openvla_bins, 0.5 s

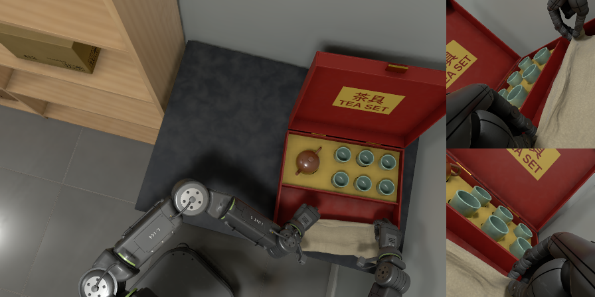R 492 251 1200, 8 -5 100, 27 -96 -7, 0, tips 15 39 102, 20 48 105, 4 45 104, -8 36 47, -18 35 43. L 279 216 1207, 22 3 98, -72 69 14, 0, tips 13 -37 102, 23 -41 105, 5 -41 102, -8 -37 47, -18 -35 43. Base. Camera 1293, 0 -23 -97

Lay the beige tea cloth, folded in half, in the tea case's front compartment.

133 109 157 133 130 127 0 128 128 128 128 128 128 128 128 128 128 128 128 128 128 128 132 109 157 131 132 127 0 128 127 128 128 128 128 128 129 128 128 128 128 128 128 128 128 128 128
